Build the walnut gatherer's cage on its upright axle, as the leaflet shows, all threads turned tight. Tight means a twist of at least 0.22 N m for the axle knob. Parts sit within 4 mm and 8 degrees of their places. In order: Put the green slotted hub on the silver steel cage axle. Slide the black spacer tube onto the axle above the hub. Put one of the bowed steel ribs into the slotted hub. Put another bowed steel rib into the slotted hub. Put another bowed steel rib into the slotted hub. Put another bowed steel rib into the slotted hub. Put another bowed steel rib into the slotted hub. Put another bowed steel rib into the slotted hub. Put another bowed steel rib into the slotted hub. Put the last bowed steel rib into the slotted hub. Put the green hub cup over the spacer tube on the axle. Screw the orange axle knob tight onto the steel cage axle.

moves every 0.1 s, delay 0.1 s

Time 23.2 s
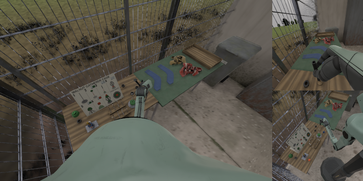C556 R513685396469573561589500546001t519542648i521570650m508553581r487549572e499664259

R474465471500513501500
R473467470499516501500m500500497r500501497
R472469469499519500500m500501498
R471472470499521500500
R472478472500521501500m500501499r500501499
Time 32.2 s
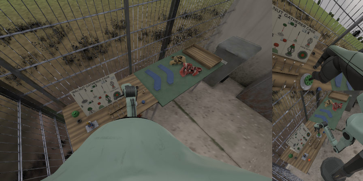C556 R478683360499600500469499595009t520536649i521576651m508552589r486548580e497664257

R502507494501474502500
R502509493501471502500
R502510494501470503500
R502511493500469503500
R502512492500469502500
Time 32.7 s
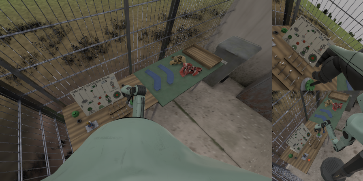C556 R478688357494600501424495564009t520536649i521576651m508552589r486548580e500664261

R501515492501470502500
R500518493501470503500
R498522493500470502500
R496525495500470502500
R494529497501469502500
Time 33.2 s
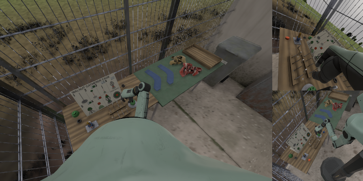C556 R477699353490600498401490511009t520536649i521576651m508552589r486548580e502661272

R493532498501470502500
R493533498500473502500
R495531497500477502500
R499525495501486501500
R502518494501495500500
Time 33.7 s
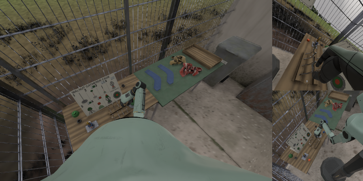C556 R475716351488599494407487466009t520536649i521576651m508552589r486548580e501657284

R503509496
hold
hold
hold
hold
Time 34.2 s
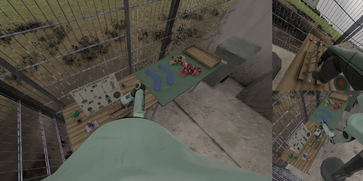C556 R475718350488599494407487466009t520536649i521576651m508552589r486548580e501657283

hold
hold
Rt499503500i500495500
R499499501t500505500i501493500
Rt500505500i501493500
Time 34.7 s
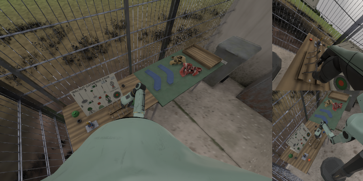C556 R475718350488599494407487466005t520538649i521572651m508552590r486548580e501657284

R499500501t500505500i501493500
R499500500t500504500i501493500
Rt500504500i501494499
Rt500505500
Rt500501499i500497499
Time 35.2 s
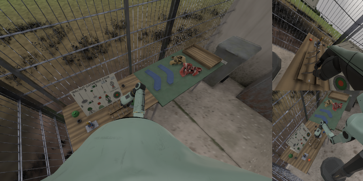C556 R475718350488599494407487466000t520544649i522564651m508552590r486548580e501657284

Rt500506498i501492498m500500499r500500499
R500498500t501511496i502486495m500500496r500500496
R500489500t502515495i503484494
R500479500t502516495m500500496r500500496
R501473500500502500500m500500496r500500497
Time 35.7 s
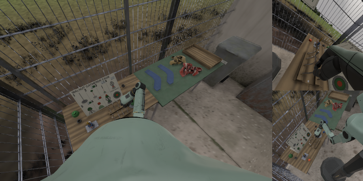C556 R475713350488599495407487466000t520544648i523562650m508552585r486548575e501657283

R503472500499506500500r500500497
R509478500499516500500m501500496r500501497
R514486499500525500500
R517490498500529500500m500500496r500501497
R518491499500531500500
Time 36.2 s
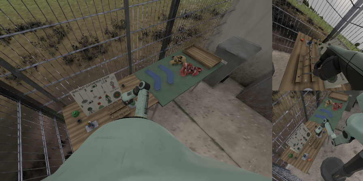C556 R480702350488599498401488499000t520545648i524562650m508552580r486550571e503661273

R519492500500531500500m500501497r500501497
R521492502500531500500
R526489508500530500500
R531486513501527500500t503515495m500501499r500501499
R534486521501519499500
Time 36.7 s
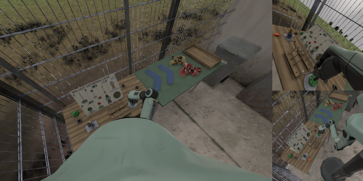C556 R494696354488599506417487554000t520545648i524562650m508554576r486551568e503664260

R531488529500512499500
R521496536500514499500
R509506538500519499500
R496515534500521500500
R489521528501520499500
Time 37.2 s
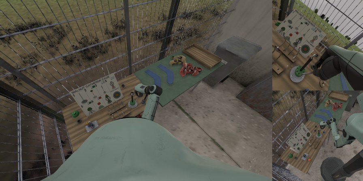C556 R503696372490599508438488578000t520545648i524562650m508554576r486551567e505662267

R489521517501513499500
R491517507501505499500
R495510502
R498504500501500500500
hold
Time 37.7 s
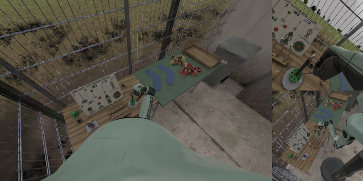C556 R499704377493599510448488584000t520545648i524562650m508554576r486551567e503663266

hold
hold
hold
R499500502500501498500
R499500503500502497500
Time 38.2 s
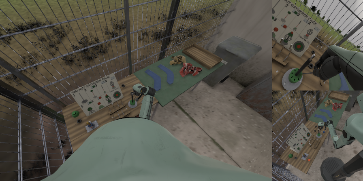C556 R499704378494599510448488585000t520545648i524562650m508554576r486551567e503663266

R498501502500502497500t503516495
R499503502
R498505502
R499505501
R499505500
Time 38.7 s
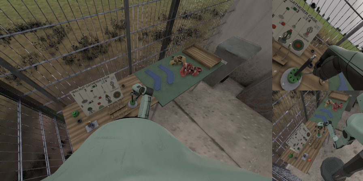C556 R499706379497599510449490586000t520545649i524562650m508554576r486551567e502663266

R500505500
R500504500
R500502500
R500501500
Rt504516495
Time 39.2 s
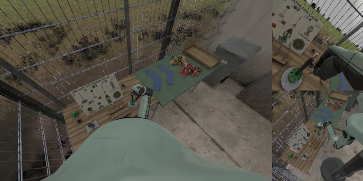C556 R499708379497599510449490586000t520545649i524562650m508554576r486551567e502663266

R500500500499500500500
hold
hold
R500503500
R500505500
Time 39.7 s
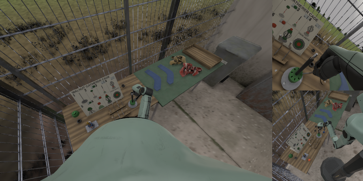C556 R499708379497600509449490586000t521545649i524562650m508554576r486551567e502663266

R500505500
R499504500
R498502501500496500500
R497501502500491500500
R496500503500487500500
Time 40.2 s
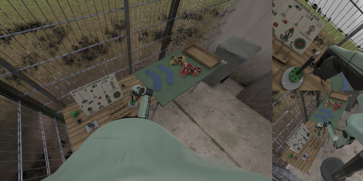C556 R498710379496600509444490582000t521545649i524562650m508554576r486551567e503662268

R495500504500484500500
R495500504500482500500
R494500504500482501500
R493500503500483501500
R493500503500483500500
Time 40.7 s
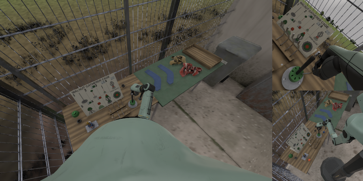C556 R494710381493599508420490560000t521545649i524562650m508554576r486551567e506659279

R493500502500482500500
R493500502500482500500
R493500501500483500500
R493500501499483500500
R493500500499483500500
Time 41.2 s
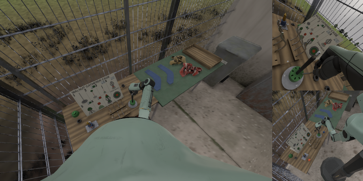C556 R490710382491599505405490529000t521545649i524562650m508554576r486551567e508653291

R493500499500482500500
R493500499500482500500
R493500499499483500500
R493500499499485500500
R494500499500487500500
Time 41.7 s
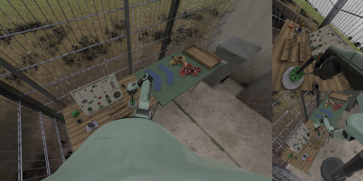C556 R486710381490600502401490497000t521545649i524562650m508554576r486551567e508647302

R497500499500492500500
hold
Rt504516494i501486495
hold
Rt503512496i501489496
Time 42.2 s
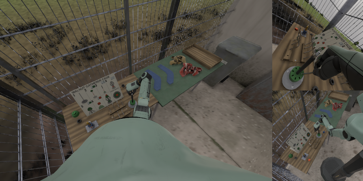C556 R486710381490600501401490490000t521546648i522563651m508554576r486551567e508645305

R500501500t501504499i501496499
Rt500499500i501500500
Ri501500500
Rt501499500i501500500
Rt501500500i500502500
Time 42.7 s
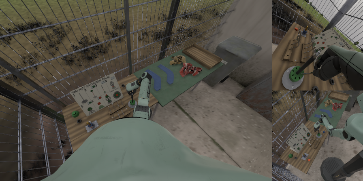C556 R486710381490600501401490490000t520543649i523563651m508554576r486551567e508645305

Rt501498500i500505500
R499500501t500494500i498515500m500499504r500499503
R499497504t500494499i497519499m500499507r500497507
R496491509t499497500i498511499m500500507r500497508
R491486512500499500500t499501500i499500499m500500503r500499507
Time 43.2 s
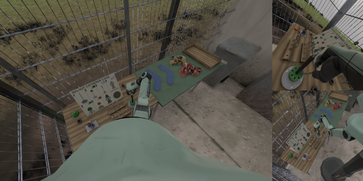C556 R485708383490600501401490490010t520537648i521578650m508553582r486548574e507644306

R480485507500498500500t499503500i500495500m500500503r500500505
R468486498
R459487489500499500500m500500503r500500502
R456486482500498501500m499500503
R462481474499495501500
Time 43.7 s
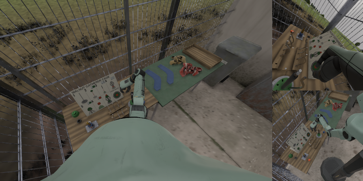C556 R467700380490600501401490487005t519539648i521573650m508553587r486548579e500646304

R471477467498492501500m500500502
R482481465498490502500m500500502
R490489466498490502500
R498505466498491501500
R504523465498493501500
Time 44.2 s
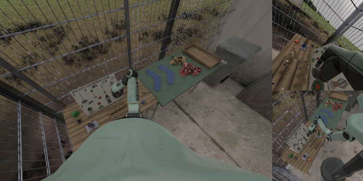C556 R458694362489599497405489471004t519539648i521573650m508553589r486548579e496653293

R509536468498495501500
R511542472498497501500
R511542477499498500500
R511539482
R509529487
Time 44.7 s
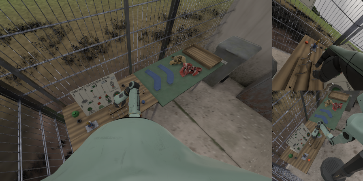C556 R463715347488599494407487466004t519539648i521573650m508553589r486548579e497659280

R506519491
R503510495
hold
hold
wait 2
R500500500t500503500i500497500
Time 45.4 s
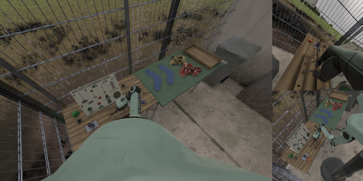C556 R465721345488599494407487466004t519539648i521573650m508553589r486548579e498660278

R500501500t500504500i500496500
Rt500504500i500496500
Rt500504500i500495500
Rt500504500i500495500
Rt500504500i501495500
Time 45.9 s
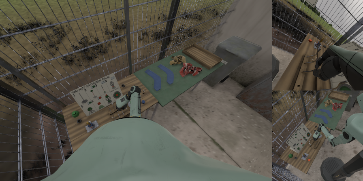C556 R465721345489599494407487466000t519545649i522567650m508553589r486548579e498660278

Rt500502500
Rt501505498i501494498r500500499
Rt502510496i502489495m500500496r500500497
R500499500t502515495i503485494r500500496
R500490500i502487495m500500496
